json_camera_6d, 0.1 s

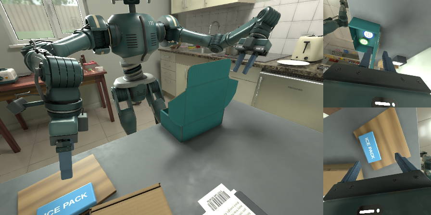R -231 126 364, -13 94 30, -46 -33 82, 98. L 324 -155 603, -39 90 20, 53 39 -75, 32. Base. Camera 1203, -4 -88 -47
{"right": {"position": [-0.231, 0.126, 0.364], "rotation": [-0.876, 0.029, -0.481, -0.463, -0.327, 0.824], "gripper": 0.098}, "left": {"position": [0.324, -0.155, 0.603], "rotation": [0.755, 0.193, 0.627, 0.526, 0.395, -0.754], "gripper": 0.032}, "base": [0.000, 0.000, 0.000]}

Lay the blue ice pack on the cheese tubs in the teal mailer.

{"right": {"position": [-0.243, 0.159, 0.340], "rotation": [-0.841, 0.039, -0.540, -0.522, -0.318, 0.791], "gripper": 0.098}, "left": {"position": [0.324, -0.155, 0.603], "rotation": [0.755, 0.191, 0.628, 0.526, 0.395, -0.753], "gripper": 0.032}, "base": [0.000, 0.000, 0.000]}
